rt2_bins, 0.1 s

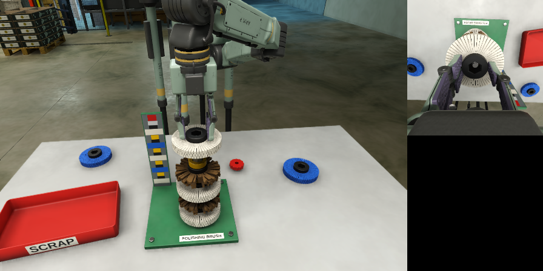R 656 -425 279, 0 0 -100, -50 -87 0, 46. Base. Camera 1049 -675 563, -69 47 -54, 58 82 -3

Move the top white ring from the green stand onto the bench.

0 129 129 141 128 128 128 177 128 128 128
